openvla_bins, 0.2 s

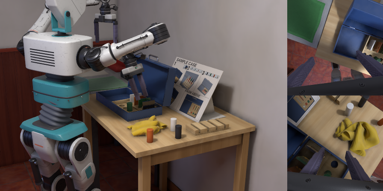R -10 3 1987, 32 94 10, -55 26 -79, 64. L -227 -328 2279, 0 95 30, 83 17 -53, 128. Base. Camera 744, 0 -95 -31

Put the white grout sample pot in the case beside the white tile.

153 135 106 137 128 141 127 128 128 128 128 128 128 255 128 128 128
